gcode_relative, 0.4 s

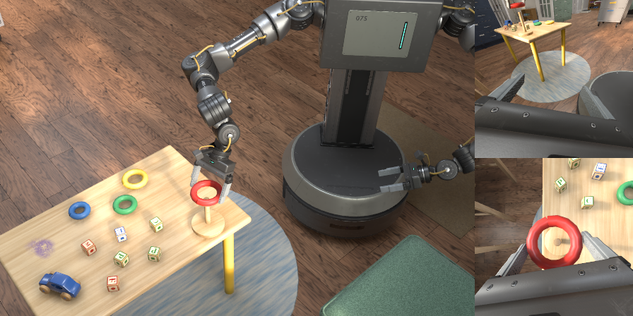R 588 -512 626, 38 -25 -89, -55 -84 0, 104. L 384 65 508, 1 -95 -33, -95 9 -31, 110. Camera 1736 -315 1896, -71 -6 -70, -9 100 0

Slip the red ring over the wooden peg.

T1 G91 G1 X0.0 Y-1.4 Z-9.2 A0.0 B0.0 C0.0 S93.0
